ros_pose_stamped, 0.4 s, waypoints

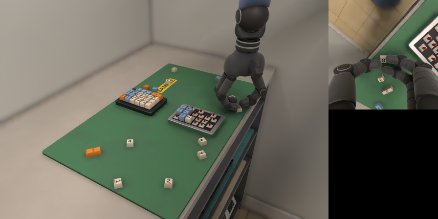R 680 -267 18, -1 0 -100, 38 92 0, 4, tips 0 -16 158, 15 15 161, -15 7 158. Base. Camera 194 257 458, 73 -41 -55, -49 -87 -1
pose: {position: {x: 0.6801, y: -0.2675, z: 0.0183}, orientation: {x: -0.194, y: -0.981, z: 0.000, w: 0.003}}
gripper: {position: 0.0043}
thumb: {thumb_x: 0.0000, thumb_y: -0.0158, thumb_z: 0.1585}
index: {index_x: 0.0152, index_y: 0.0147, index_z: 0.1611}
middle: {middle_x: -0.0152, middle_y: 0.0074, middle_z: 0.1583}
base: {forward: 0.0000, left: 0.0000, turn_left: 0.000}

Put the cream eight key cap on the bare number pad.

pose: {position: {x: 0.6799, y: -0.2672, z: 0.0567}, orientation: {x: -0.189, y: -0.982, z: 0.001, w: 0.002}}
gripper: {position: 0.0000}
thumb: {thumb_x: 0.0000, thumb_y: -0.0114, thumb_z: 0.1562}
index: {index_x: 0.0152, index_y: 0.0078, index_z: 0.1578}
middle: {middle_x: -0.0152, middle_y: 0.0075, middle_z: 0.1586}
base: {forward: 0.0000, left: 0.0000, turn_left: 0.001}
